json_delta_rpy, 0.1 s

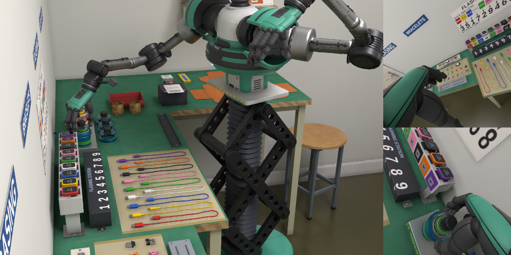R 569 -177 902, -1 -2 -100, 93 36 -2, 60, tips 15 9 124, 24 84 126, 6 85 126, -10 40 65, -21 39 59. L 236 475 1279, 0 0 -100, -100 0 0, 96, tips 15 12 123, 21 -106 124, 4 -106 125, -13 -107 122, -28 -104 102. Base. Camera 1032 1515 1634, -44 -81 -39, -88 48 0

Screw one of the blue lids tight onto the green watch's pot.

{"right": {"position": {"x": 0.3, "y": -0.1, "z": -0.3}, "rotation": {"roll": -0.1, "pitch": 0.1, "yaw": 11.0}}}
